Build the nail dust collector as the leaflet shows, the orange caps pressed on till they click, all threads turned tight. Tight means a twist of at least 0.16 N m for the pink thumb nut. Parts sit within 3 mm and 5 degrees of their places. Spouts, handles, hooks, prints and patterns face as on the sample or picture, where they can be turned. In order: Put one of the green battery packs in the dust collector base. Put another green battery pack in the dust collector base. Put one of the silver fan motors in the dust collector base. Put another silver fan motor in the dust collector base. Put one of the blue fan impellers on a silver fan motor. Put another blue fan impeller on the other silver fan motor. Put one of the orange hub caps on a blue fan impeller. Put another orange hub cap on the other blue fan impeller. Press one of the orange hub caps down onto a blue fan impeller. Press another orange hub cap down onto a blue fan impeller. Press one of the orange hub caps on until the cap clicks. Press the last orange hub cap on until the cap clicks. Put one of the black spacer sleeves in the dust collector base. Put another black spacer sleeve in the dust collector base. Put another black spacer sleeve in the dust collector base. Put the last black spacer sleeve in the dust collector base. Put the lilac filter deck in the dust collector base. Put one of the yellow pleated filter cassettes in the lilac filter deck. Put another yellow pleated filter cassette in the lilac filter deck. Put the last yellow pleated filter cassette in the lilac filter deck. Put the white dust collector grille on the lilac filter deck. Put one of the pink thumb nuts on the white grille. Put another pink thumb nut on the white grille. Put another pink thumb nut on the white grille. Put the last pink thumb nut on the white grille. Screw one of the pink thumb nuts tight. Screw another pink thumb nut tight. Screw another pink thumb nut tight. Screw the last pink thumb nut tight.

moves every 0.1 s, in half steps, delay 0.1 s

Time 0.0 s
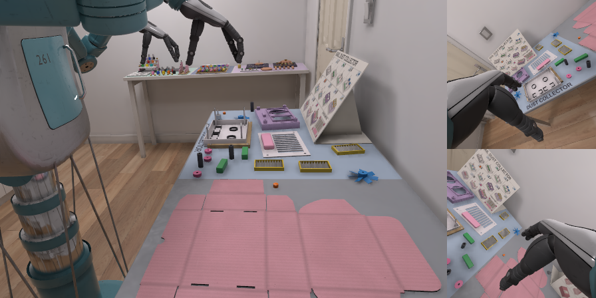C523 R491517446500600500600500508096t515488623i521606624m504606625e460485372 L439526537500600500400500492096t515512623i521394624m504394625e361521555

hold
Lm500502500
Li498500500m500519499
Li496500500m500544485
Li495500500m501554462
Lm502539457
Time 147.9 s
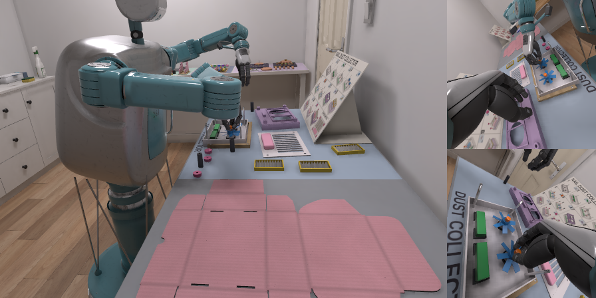C523 R499585522500600500578500563006t514536624i524556626m506557625e495538434 L515558580500600500477500597022t515472625i524434626m507434625e453528638

hold
hold
R500504500
R500506500t501504499
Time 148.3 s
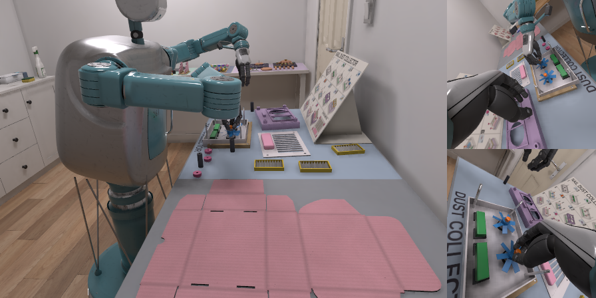C523 R499585522500600500578500563006t514536624i524556626m506557625e495538434 L515558580500600500477500597022t515472625i524434626m507434625e453528638

R500506500t500501500i500499500m500499500
R500506500t500499500i500501500m500501500
Rt500499500i500501500m500502500
Rt500498500i500502500m500503500
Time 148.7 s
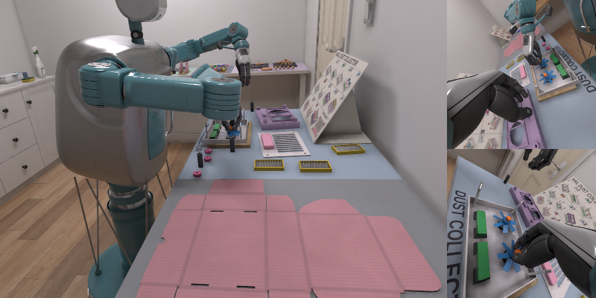C523 R499586522500600500578500563008t514534625i524557626m506557625e495539434 L515558580500600500477500597022t515472625i524434626m507434625e453528638

Rt500498500i500503500m500504501
Rt501495500i500508500m500507501
Rt501495500i500509500m500509501
Ri500505500m500509501
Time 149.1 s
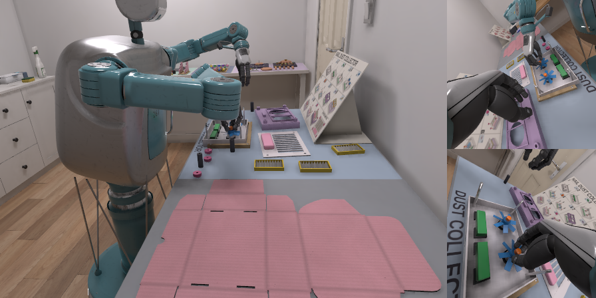C523 R499586522500600500578500563016t514531625i524563626m506562625e495539434 L515558580500600500477500597022t515472625i524434626m507434625e453528638

Rm500506500
Rt500503500i500497500m500499500
Rt500507500i500493500m500495500
Rm500495500
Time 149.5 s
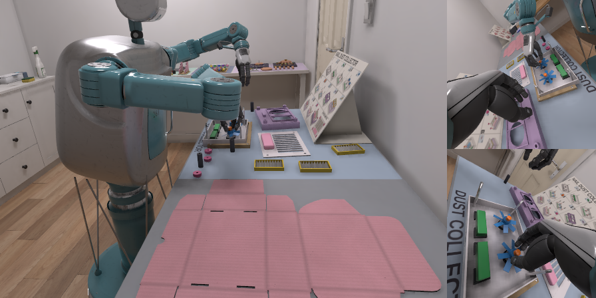C523 R499586522500600500578500563021t515530625i524564626m506567626e495539434 L515558580500600500477500597022t515472625i524434626m507434625e453528638

Rt500506500i500493500m500494500
Rt500505500i500493500m500494500
Rt500500499i499492500m500494500
Ri499497499m500494500
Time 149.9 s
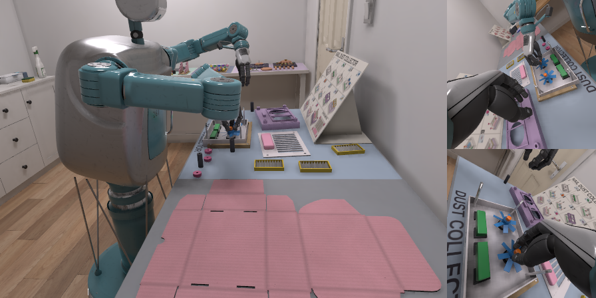C523 R499586522500600500578500563008t514535625i525557627m506560626e495539434 L515558580500600500477500597022t515472625i524434626m507434625e453528638

Rt501507498i499496498m500498499
Rt502512497i499496497m500498497
Rt502515496m500497497
Rt502511497
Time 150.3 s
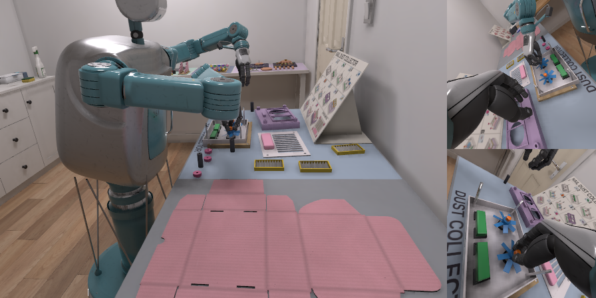C523 R499586522500600500578500563007t514535624i524554627m506560626e495539434 L515558580500600500477500597022t515472625i524434626m507434625e453528638

R501498498i499495498
R500492500
R500492500
hold
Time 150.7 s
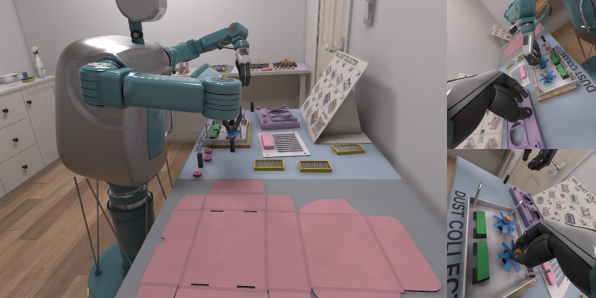C523 R499586522500600500578500563006t514537624i525555626m507560626e495538434 L515558580500600500477500597022t515472625i524434626m507434625e453528638

R500498500i498494498m499494498
hold
hold
Rt503510497m500494497
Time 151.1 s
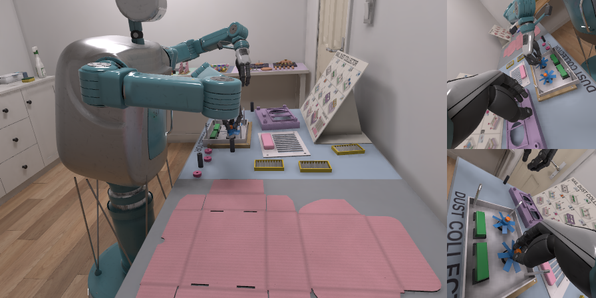C523 R499585522500600500578500563006t514537624i525555626m506560626e495538434 L515558580500600500477500597022t515472625i524434626m507434625e453528638

hold
R500502500
R500506500
R500510500t501505499i499496499m500497499
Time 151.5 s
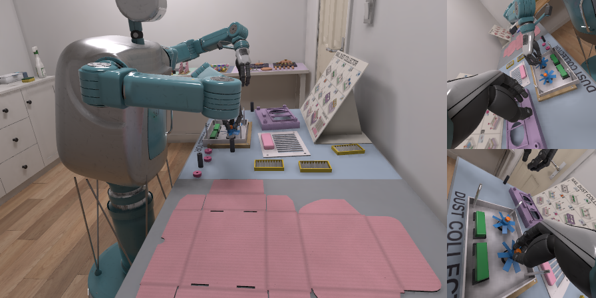C523 R499586522500600500578500563006t514537624i525556626m506560626e495538434 L515558580500600500477500597022t515472625i524434626m507434625e453528638

Rt500501500i500499500m500499500
R498504499t500499500i500501500m500501500
Rt500499500i500502500m500502500
Rt500498500i500503500m500503500
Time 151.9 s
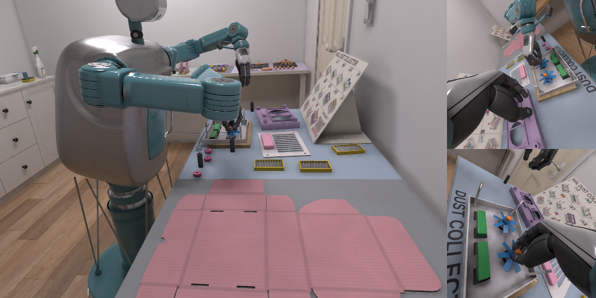C523 R499586522500600500578500563008t514535625i525556626m506560626e495539434 L515558580500600500477500597022t515472625i524434626m507434625e453528638

Rt500498500i500504500m500504500
Rt501493500i500512500m500506500
Rt501492499i499512499m500503499
R502496501t501495500m500501500
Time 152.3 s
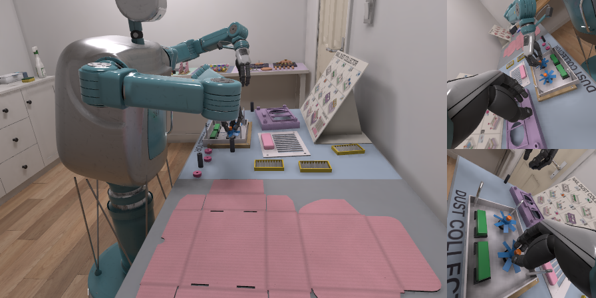C523 R499587522500600500578500563019t514530625i525564626m506566626e494539434 L515558580500600500477500597022t515472625i524434626m507434625e453528638

R500478500t501499500i499501500e502480501
R500466500i500498500
R500466500t500501500i500497500
R500476500
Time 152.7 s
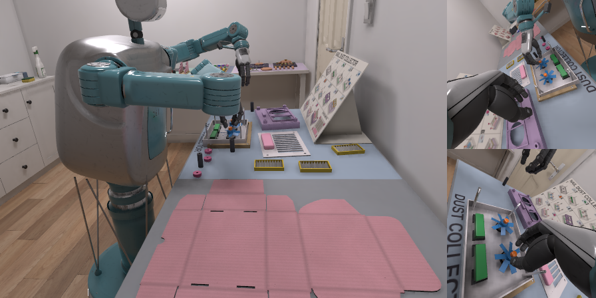C523 R499582522500600500578500562024t515528624i524567625m506566626e495536434 L515558580500600500477500597022t515472625i524434626m507434625e453528638

hold
R500496500
hold
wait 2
Rt509505500i501509501m501502501
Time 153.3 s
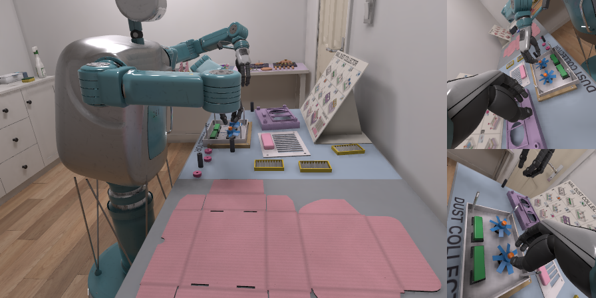C523 R499580522500600500578500563023t515528624i524566625m506566626e495534434 L515558580500600500477500597022t515472625i524434626m507434625e453528638

Rt534519494i502528500m501517504
Rt548537481i503553490m500550500
Rt540552465i502559478m498575482
Rt508557457i501546473m497565472
